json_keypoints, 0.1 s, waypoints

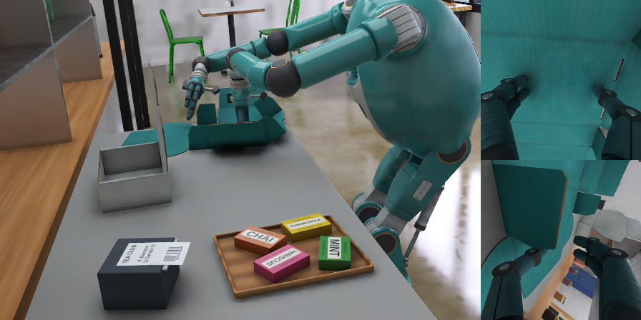R 674 -85 70, 15 88 -46, -22 48 85, 39, tips 0 -29 145, 12 27 147, -12 27 147. L 497 40 18, 1 -1 -100, 1 100 -1, 100, tips 0 59 145, 12 -58 146, -12 -58 146. Base. Camera 443 1693 550, 4 -93 -35, -100 -1 -8
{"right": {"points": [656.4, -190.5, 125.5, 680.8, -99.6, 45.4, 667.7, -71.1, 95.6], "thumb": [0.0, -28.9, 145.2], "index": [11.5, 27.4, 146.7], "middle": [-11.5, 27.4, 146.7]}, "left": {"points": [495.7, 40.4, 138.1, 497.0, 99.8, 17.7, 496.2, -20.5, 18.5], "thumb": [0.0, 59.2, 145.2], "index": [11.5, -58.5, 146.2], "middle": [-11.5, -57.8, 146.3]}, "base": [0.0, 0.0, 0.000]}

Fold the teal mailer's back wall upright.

{"right": {"points": [645.5, -190.6, 125.4, 669.9, -99.7, 45.0, 656.8, -70.8, 96.3], "thumb": [0.0, -29.3, 146.0], "index": [11.5, 27.7, 146.8], "middle": [-11.5, 27.7, 146.8]}, "left": {"points": [495.3, 40.5, 122.4, 496.5, 92.9, 2.1, 495.9, -12.8, 2.6], "thumb": [0.0, 52.4, 146.5], "index": [11.5, -59.2, 147.6], "middle": [-11.5, -56.4, 146.8]}, "base": [-0.6, -0.8, -0.001]}
